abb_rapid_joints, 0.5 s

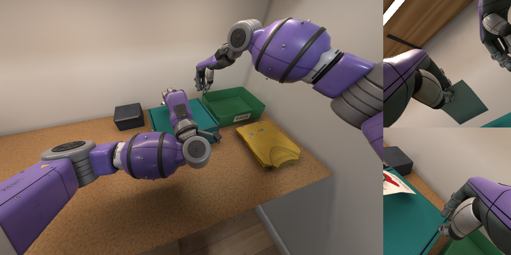R joints 120 28 -80 73 88 -60 7, 656 -43 202, -4 10 -99, 78 62 3, 13, tips 15 33 124, 21 61 126, 4 61 125, -13 62 122. L joints 89 21 -86 113 -47 -112 80, 567 63 212, 84 38 -40, -36 -16 -92, 0, tips 16 -41 123, 21 -52 125, 4 -52 125, -12 -50 121. Torso joints 364. Base. Head 0 46. Camera 186 0 464, 70 0 -72, 0 -100 0
T_ROB_R: MoveAbsJ [120.2,28.5,-79.9,72.9,87.7,-59.7,7.1], vmax, fine, tool0;
T_ROB_R: g_MoveTo 13.1;
T_ROB_R: Set_thumb [15.0,32.8,124.1];
T_ROB_R: Set_index [20.9,60.8,125.5];
T_ROB_R: Set_middle [4.4,61.1,124.8];
T_ROB_R: Set_ring [-13.0,62.0,121.9];
T_ROB_L: MoveAbsJ [89.1,20.6,-86.2,112.7,-47.0,-112.3,79.6], vmax, fine, tool0;
T_ROB_L: g_MoveTo 0.0;
T_ROB_L: Set_thumb [15.7,-40.5,123.3];
T_ROB_L: Set_index [20.8,-51.5,125.3];
T_ROB_L: Set_middle [4.5,-52.4,124.7];
T_ROB_L: Set_ring [-12.0,-50.4,120.9];
Set_torso [364.1];
Set_base [0.0,0.0,0.0];
Set_head [0.0,45.9];

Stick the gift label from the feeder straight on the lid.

T_ROB_R: MoveAbsJ [119.6,18.7,-77.4,58.7,94.4,-62.3,-17.8], vmax, fine, tool0;
T_ROB_R: g_MoveTo 13.5;
T_ROB_R: Set_thumb [15.0,32.5,124.1];
T_ROB_R: Set_index [20.9,61.2,125.5];
T_ROB_R: Set_middle [4.4,61.3,124.9];
T_ROB_R: Set_ring [-13.0,61.9,121.9];
T_ROB_L: MoveAbsJ [84.7,15.3,-82.9,107.5,-51.0,-110.0,77.5], vmax, fine, tool0;
T_ROB_L: Set_thumb [16.6,-49.3,120.3];
T_ROB_L: Set_index [20.3,-45.2,122.6];
T_ROB_L: Set_middle [4.5,-50.4,124.7];
T_ROB_L: Set_ring [-12.7,-50.6,121.4];
Set_base [0.0,0.2,0.0];
Set_head [0.0,46.1];
